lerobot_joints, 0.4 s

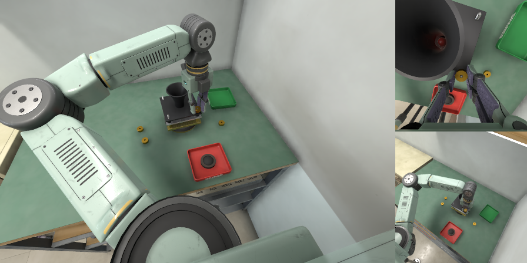R joints -41 103 76 112 73 97 -91, 644 -132 117, 0 0 -100, 29 -96 0, 24. Torso joints 598. Base. Head -15 52. Camera 229 -20 520, 60 -16 -79, -26 -96 0
{"j1.pos": -40.6, "j2.pos": 103.1, "j3.pos": 76.4, "j4.pos": 112.1, "j5.pos": 72.8, "j6.pos": 97.3, "j7.pos": -91.1, "grip.pos": 20, "t1.pos": 597.9, "forward.pos": 0.0, "left.pos": 0.0, "turn_left.pos": 0.0, "pan.pos": -15.2, "tilt.pos": 51.9}

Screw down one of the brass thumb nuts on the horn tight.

{"j1.pos": -40.2, "j2.pos": 101.3, "j3.pos": 75.1, "j4.pos": 112.0, "j5.pos": 73.8, "j6.pos": 99.1, "j7.pos": -41.9, "grip.pos": 12, "t1.pos": 597.1, "forward.pos": -0.1, "left.pos": 0.0, "turn_left.pos": 0.0, "pan.pos": -15.2, "tilt.pos": 51.8}
